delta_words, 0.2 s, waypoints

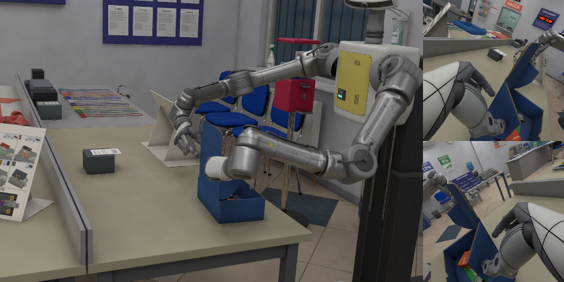R -11 496 1784, 70 54 -47, -55 -2 -83, 31, tips 13 18 134, 16 83 136, 7 47 80, -11 44 71. L 69 495 1541, 28 54 79, 94 2 -35, 31, tips 13 -18 134, 16 -83 136, 7 -47 80, -11 -43 71. Base. Camera 667, 1 25 97, 100 -5 0

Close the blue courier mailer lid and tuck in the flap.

R right 11 near 13 cw 7 tipright 1 close 1t500500500i500501500m500500500r500500499 L right 1 down 1 away 17 ccw 7 tipright 1 close 1t500499500i500500501m500500500r500500500 B500500500
